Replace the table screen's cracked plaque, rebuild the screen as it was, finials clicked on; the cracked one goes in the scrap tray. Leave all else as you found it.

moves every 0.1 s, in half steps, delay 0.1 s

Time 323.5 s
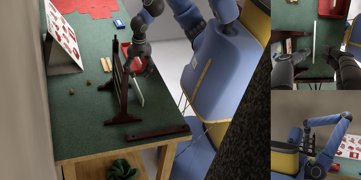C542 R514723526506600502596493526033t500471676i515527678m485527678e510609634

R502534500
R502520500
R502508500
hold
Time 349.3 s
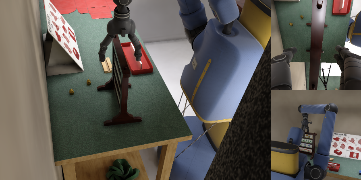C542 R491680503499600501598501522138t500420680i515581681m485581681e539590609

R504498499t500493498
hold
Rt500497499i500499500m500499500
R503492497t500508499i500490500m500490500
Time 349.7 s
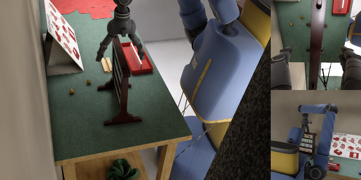C542 R491680503499600501598501522152t500410677i515590678m485590678e539589609

R503482497t500511499i500488500m500488500
R502468500i500489500m500489500
R500456500t500509499i500489499m500489499
R486452503500500500500t500507500i500489500m500489500
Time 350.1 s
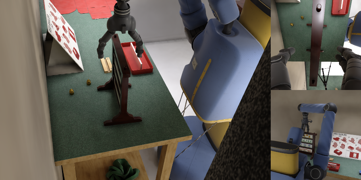C542 R491675503499600501598501522134t500420677i515577678m485577678e541588608

R463452510t500507500i500489500m500489500
R441460522500498498500t500506500i500488500m500488500
R421474532t500507500i500488500m500488500
R411496541502500498500t500508500i500488500m500488500
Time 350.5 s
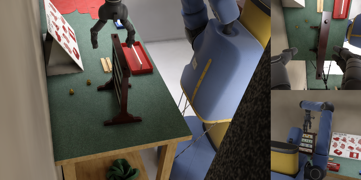C542 R481666507500600500597499523111t500429677i515563678m485563678e547586604

R413516542502498498500t500508500i500488500m500488500
R422538543t500509500i500488500m500488500
R431556547502498500500t500509500i500488500m500488500e432530526
R445572546t500510500i500488500m500488500
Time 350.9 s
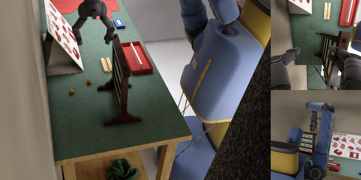C542 R462671517503600501597497524087t500439677i515549678m485549678e542589602

R456584541502498498500t500510500i500488500m500488500
R471588535t500510500i500488500m500488500
R480592531500498498500t500511500i500495500m500495500
R486594530t500512500i500495500m500495500
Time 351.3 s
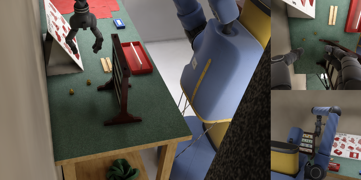C542 R453691526505600502597495525062t500451677i515535678m485535678e526596612

R492598527502498498500t500512500i500496500m500496500e428552545
R497600523t500512500e424560544
R501600520t500503499i500496499m500496499
R506592517500498498500t500509498i500491498m500491498
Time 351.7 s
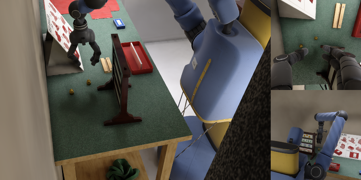C542 R451714532507600502596493526043t500465677i515531678m485531678e511607622

R509582514t500503500i500498500m500498500
R508570508t500510498i500495499m500495499
R505556505t500499501i500505501m500505501
R504538501e482518500
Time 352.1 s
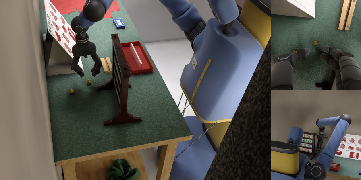C542 R452731535508600502596492527032t500471675i515526677m485526677e501616629

R502522500500500500500
R502508500
R502502500
hold
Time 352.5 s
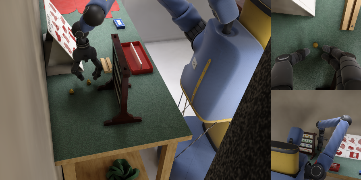C542 R452736535508600502596492527040t500468676i515530678m485530678e499618629

hold
R502506500t500505500i500495500m500496500
R502518500
R502528502t500505500m500496500
R500534502t500505500i500495500m500496500
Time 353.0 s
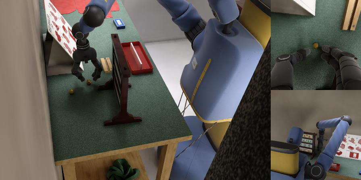C542 R452739535508600502596492527034t500471677i515527678m485528678e498620629

R500528500500500500500t500505500i500495500m500496500
R502516498t500505500m500496500
Rt500505500i500495500m500496500
Rt500505500i500495500m500496500
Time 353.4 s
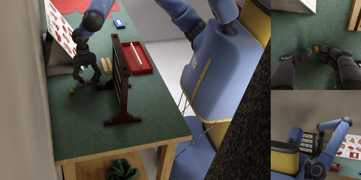C542 R452745536508600502596491527023t500477676i515522678m485524678e495623629

R502498500t500505500m500496500
Rt500505500i500495500m500496500
Rt500505500i500495500m500496500
Rt500499500i500501500m500496500
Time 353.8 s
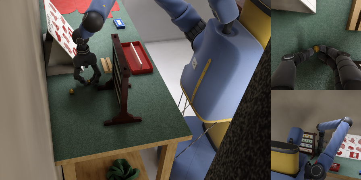C542 R452745536508600502596492527014t500482677i515518678m485519678e495623629

Ri500500499m500496500
Rm500496500
Rm500496500
Rm500496500
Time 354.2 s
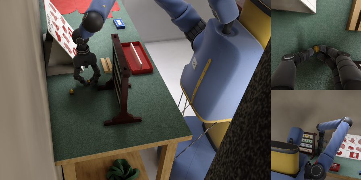C542 R452745536508600502596492527012t500482677i515518678m485515678e495623629

Rm500496500
Rm500495500
Rm500495500
Rt500504498i500498499m500499499
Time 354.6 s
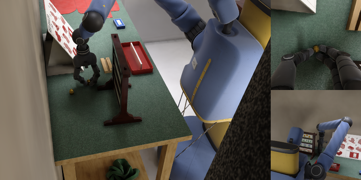C542 R452745536508600502596492527010t500481677i515518678m485510678e495623629

R502496498t500510496i500493498m500495497
R502488500t500516493i500488496m500491495
R504474499t500515494i500487495
R503452497i500485495m500493497
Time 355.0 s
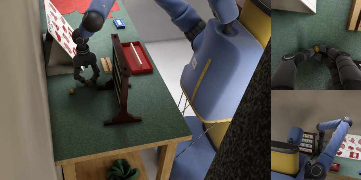C542 R452745536508600502596492527004t500485675i515518678m485506676e495623630

R503434497i500484494e527470492
R507414496e539460489
R511400493500502500500t500511496e542458488
R510394491i500483494e544456486
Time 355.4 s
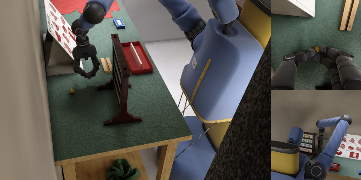C542 R452731535508600502596492527000t500488674i515518678m485501674e501616629

R514394491502502500500e546456479
R519396492502502500500e548458477
R521396491e552458476
R524398490500502500500e555456473
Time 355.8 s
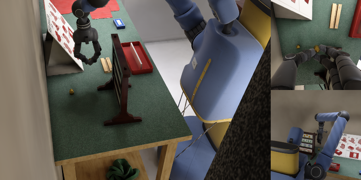C542 R455708534508600502596492526000t500488675i515518678m485501674e513606626

R530398489
R535400490502502500500i500482493m500496499
R539402491502504500500
R547404489e572458465
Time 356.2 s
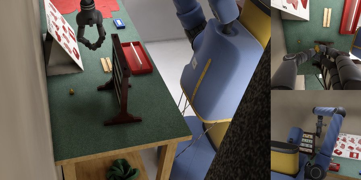C542 R461686532508600502597492524000t500488675i515518678m485501674e526596621

R553410490e593452460
R561420490502502500500e592458464
R565432489e573470477
R560454492e548482493
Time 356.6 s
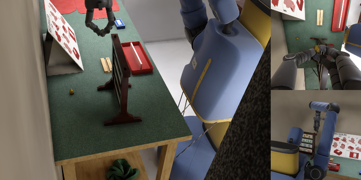C542 R472666530508600502597492523000t500488675i515518678m485500674e545586614

R552476494e530490505
R540496497500502498500e509498514
R528508498e490504519
R514512497
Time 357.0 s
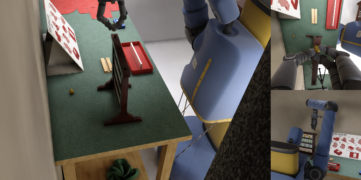C542 R483660529508600502597492522000t500487675i515518678m485500674e553583616

R507512496
R503506497
hold
hold
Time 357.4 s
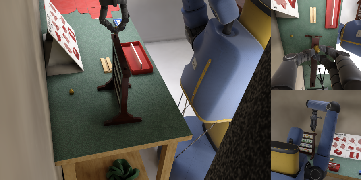C542 R485663528508600501597492522000t500487675i515518678m485500674e550584619

R504498499
Ri500481492m500496498
hold
hold
R500502500502500500500
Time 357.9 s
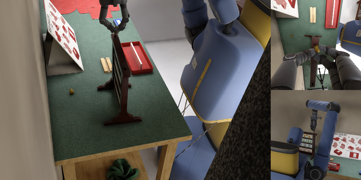C542 R485663529508600501597492522000t500487675i515518678m485500674e550584619

R498506500
R500508498502500498500
R500508498
R502508498
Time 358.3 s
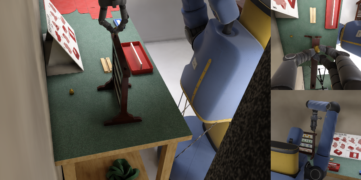C542 R484664529510600502597490521000t500487675i515517678m485500674e549585618

R502508500
R502508500
R504508499
R504508499
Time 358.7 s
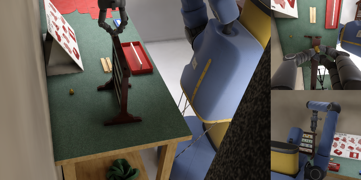C542 R484666529510599502597490521000t500487675i515517678m485500674e547585619

R502508498
R502506498
R503502497t500510496
R503504497
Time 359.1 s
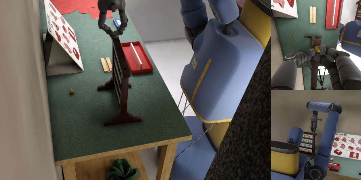C542 R484668529510599502597490521000t500487675i515517678m485500674e545586621

R504508499
R504508499
R502496498
hold
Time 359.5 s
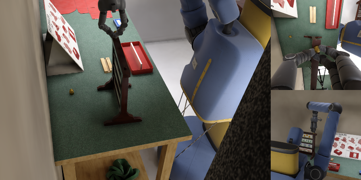C542 R484669529510600502597490521000t500487675i515517678m485500674e544586621

hold
hold
hold
hold
R503496497
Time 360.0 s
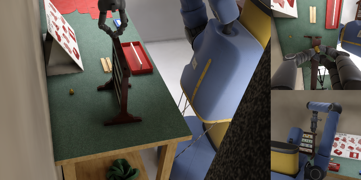C542 R484669529510599502597490521000t500487675i515517678m485500674e545586621

Ri500480491
hold
hold
R503494497
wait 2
Rt500505498i500490496m500498499
R502496498t500501500i500500501m500500501
Rt500498500i500502500m500502500
Rt500497500i500503500m500503500
Rt500496500i500503499m500504500
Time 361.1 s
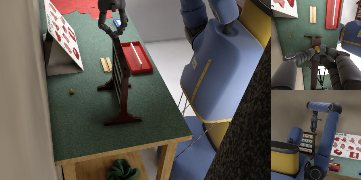C542 R484668529510599502597490522002t500486676i515520679m485501675e545586621

R504496499t500491500i500507499m500514501
R504486499t500484501i500516499m500523503
R503476497t500487501i500512500m500524503
R503468497i500505500m500517502
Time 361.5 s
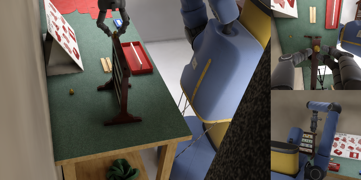C542 R484666529510599502597490521027t500474676i515530678m485517677e546586620

R500464498t500497500i500498500m500509501e542484468
R487466495e541486456
R472474492t500499500m500502500
R447494485
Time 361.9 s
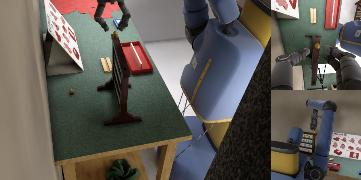C542 R483660529510599502597490521039t500469677i515531678m485529678e554583613

R426514480500498502500
R417538478
R419556480500498502500
R428570482
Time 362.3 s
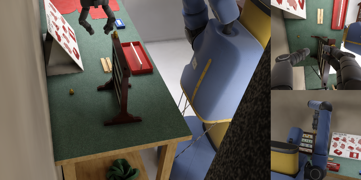C542 R465665525510599503597490522039t500468677i515531678m485530678e549586601

R436578482498498502500
R443584484498498502500
R447590485498498502500
R452592486498498502500
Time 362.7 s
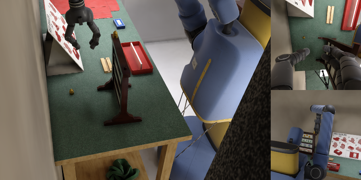C542 R451683521510599503597490524039t500468677i515531678m485530678e532594599

R458594485498498502500
R462596486498498502500
R465598490498498502500
R469600491500498502500e428560506
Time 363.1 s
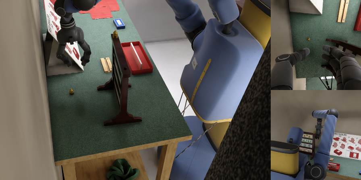C542 R441704518509600503596490526039t500468677i515531678m485530678e516605600

R473598492500498502500e430562506
R477588491e431566512
R482576494e439562512
R489562496498498500500
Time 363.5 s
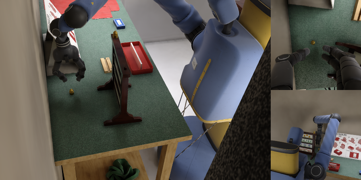C542 R434726517509600503596491527039t500468677i515531678m485530678e501618602

R495548495
R498530498
R502518500
R502506500500500502500
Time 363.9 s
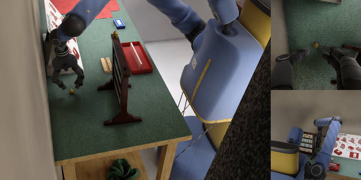C542 R433736517509600502596491528039t500468677i515531678m485530678e494625603

hold
hold
hold
hold
R503506497t500505500i500495500m500495500
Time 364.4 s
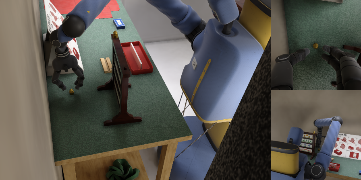C542 R433736517508600502596491528039t500468677i515531678m485530678e494625604

R505518497
R505530497t500505500
R503534497t500505500i500495500m500495500
R503526497t500505500i500495500m500495500
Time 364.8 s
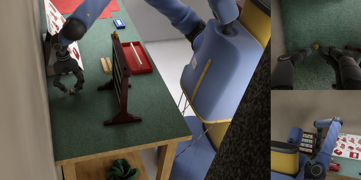C542 R433742516508600503596491528030t500473677i515526678m485526678e492627604

R502514498t500505500
R502506500t500505500i500495500m500495500
Rt500505500i500495500m500495500
Rt500505500
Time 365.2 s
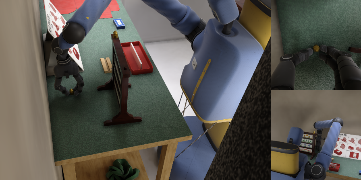C542 R433745516508600502596491528018t500480677i515521678m485520678e490630604

Rt500505500i500495500m500495500
Rt500505500i500499500m500495500
Rt500499500i500501500m500495500
Rm500495500
